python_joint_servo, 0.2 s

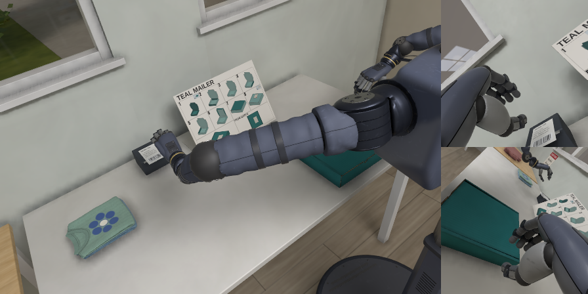R joints 87 64 -113 94 147 -50 -93, 467 -232 173, 0 26 -97, 1 97 26, 34, tips 15 22 124, 21 71 125, 4 71 125, -12 72 121, -27 74 110. L joints 70 69 -116 71 -71 -49 172, 638 559 195, 83 12 -55, -55 -5 -84, 30, tips 15 -25 125, 21 -69 126, 4 -69 125, -12 -70 122, -27 -72 109. Torso joints 783. Base. Camera -322 664 902, 74 -24 -63, -41 -90 -14
right.servo_j([1.517, 1.116, -1.967, 1.648, 2.566, -0.875, -1.621])
right.gripper.move(0.034)
right.move_thumb(0.015, 0.022, 0.124)
right.move_index(0.021, 0.071, 0.125)
right.move_middle(0.004, 0.071, 0.125)
right.move_ring(-0.012, 0.072, 0.121)
right.move_little(-0.027, 0.074, 0.110)
left.servo_j([1.229, 1.207, -2.030, 1.244, -1.244, -0.847, 3.000])
left.gripper.move(0.030)
left.move_thumb(0.015, -0.025, 0.125)
left.move_index(0.021, -0.069, 0.126)
left.move_middle(0.004, -0.069, 0.125)
left.move_ring(-0.012, -0.070, 0.122)
left.move_little(-0.027, -0.072, 0.109)
torso.move(0.783)
base.move(0.000, 0.000, 0.000)

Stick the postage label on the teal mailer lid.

right.servo_j([1.527, 1.113, -1.971, 1.648, 2.556, -0.881, -1.612])
right.move_thumb(0.015, 0.023, 0.124)
right.move_index(0.021, 0.072, 0.125)
left.servo_j([1.028, 1.198, -1.735, 1.177, -1.322, -0.781, 3.006])
left.move_thumb(0.015, -0.024, 0.124)
left.move_index(0.021, -0.070, 0.125)
